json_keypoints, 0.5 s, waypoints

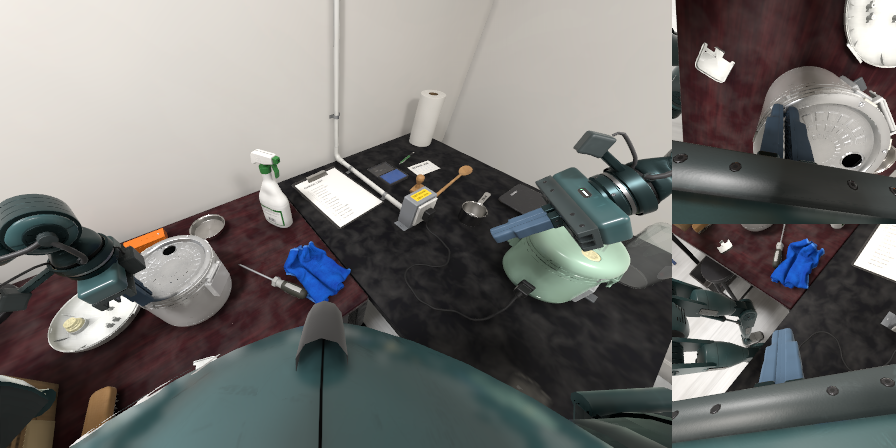R 336 -287 296, 11 70 -71, 99 -17 -1, 0. L 315 361 165, 0 1 -100, 81 58 1, 4. Base. Head -2 47. Camera 109 -3 579, 68 -3 -74, -4 -100 0
{"right": {"points": [322.2, -370.8, 380.6, 325.9, -285.5, 295.6, 345.6, -288.8, 295.5]}, "left": {"points": [314.9, 359.9, 284.6, 325.3, 368.0, 164.7, 305.5, 353.8, 164.5]}, "base": [0.0, 0.0, 0.000], "head": [-0.044, 0.827]}

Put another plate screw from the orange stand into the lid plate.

{"right": {"points": [322.2, -370.8, 380.5, 324.4, -285.2, 295.6, 347.2, -289.1, 295.5]}, "left": {"points": [314.9, 360.0, 301.0, 326.0, 368.4, 181.2, 305.3, 353.5, 180.9]}, "head": [-0.049, 0.826]}
